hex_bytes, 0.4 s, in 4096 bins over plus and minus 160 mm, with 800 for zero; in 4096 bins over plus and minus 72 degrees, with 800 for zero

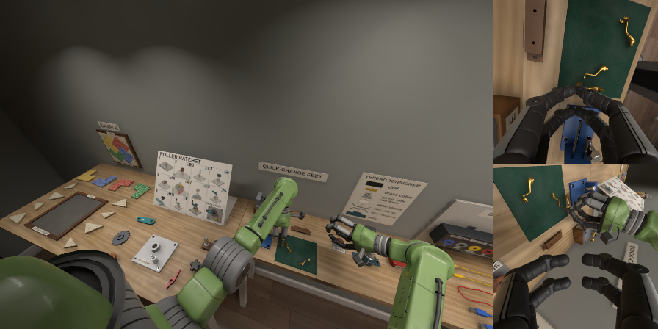R 315 567 366, -58 48 66, -49 -85 20, 16, tips 18 -16 131, 18 16 131, -18 16 130, -18 -16 130. L 141 673 408, 1 99 -12, -17 -11 -98, 0, tips 18 6 146, 18 -7 146, -18 -7 146, -18 6 146. Base. Camera 710, 0 59 81, 100 0 0

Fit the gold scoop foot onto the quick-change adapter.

800800800800800800E058008008008008008008008008008008008008297E66A584B9B188BFFF8007F980F80080080C8008198038007EA803800800800
